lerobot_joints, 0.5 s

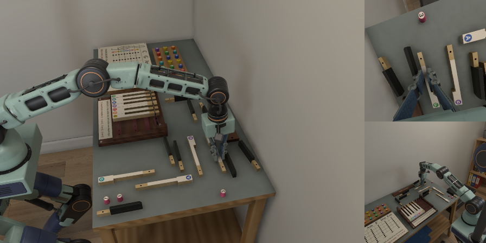R joints 2 64 -15 42 15 71 77, 733 -88 31, 9 0 -100, -100 0 -9, 12. Torso joints 222. Base. Camera 458 -790 839, 15 74 -66, 98 -21 -1
{"j1.pos": 2.0, "j2.pos": 64.0, "j3.pos": -15.2, "j4.pos": 41.7, "j5.pos": 15.1, "j6.pos": 70.7, "j7.pos": 77.3, "grip.pos": 9, "t1.pos": 222.1, "forward.pos": 0.0, "left.pos": 0.0, "turn_left.pos": 0.0}

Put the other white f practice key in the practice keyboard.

{"j1.pos": 2.0, "j2.pos": 63.5, "j3.pos": -15.3, "j4.pos": 41.3, "j5.pos": 15.0, "j6.pos": 71.5, "j7.pos": 77.4, "grip.pos": 0, "t1.pos": 222.1, "forward.pos": 0.0, "left.pos": 0.1, "turn_left.pos": 0.0}
